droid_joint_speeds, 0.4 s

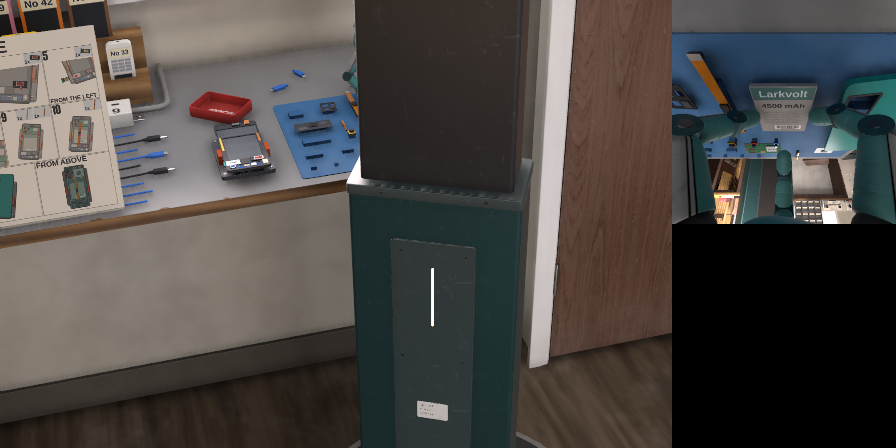R joints -23 31 49 33 -88 119, 410 198 25, -38 -21 -90, 2 -97 22, 59, tips 0 -38 144, 34 19 146, -32 19 144. Torso joints 821. Base. Camera -1395 -237 979, 80 24 -55, 26 -96 -5

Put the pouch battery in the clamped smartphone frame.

[0.00, 0.00, 0.00, 0.00, 0.00, 0.00, 0.74, 0.000, 0.015, -0.004, -0.023, -0.012, -0.009, 0.018, -0.012, -0.002, 0.000, 0.000, 0.000, 0.000]
